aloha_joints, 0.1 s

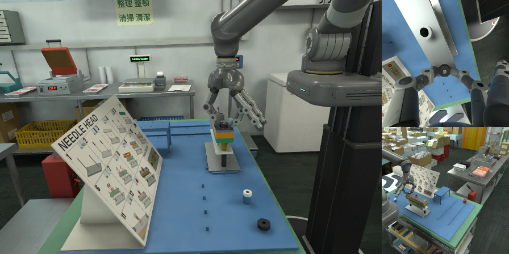R joints -84 48 -76 129 -102 -65 13, 436 148 190, 0 0 -100, -90 43 0, 25, tips 0 -27 176, 30 116 165, 0 21 178, -30 118 163. Torso joints 884. Base. Camera 541 902 458, 1 -94 -35, -100 0 -3
[-1.469, 0.833, -1.325, 2.254, -1.778, -1.135, 0.223, 0.16, 0.000, -0.027, 0.176, 0.030, 0.116, 0.165, 0.000, 0.021, 0.178, -0.030, 0.118, 0.163, 0.884, 0.000, 0.000, 0.000]

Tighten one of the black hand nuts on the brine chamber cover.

[-1.472, 0.853, -1.339, 2.250, -1.757, -1.160, 0.630, 0.06, 0.000, -0.018, 0.173, 0.030, 0.108, 0.170, 0.000, 0.009, 0.174, -0.030, 0.110, 0.169, 0.884, 0.000, 0.000, 0.000]
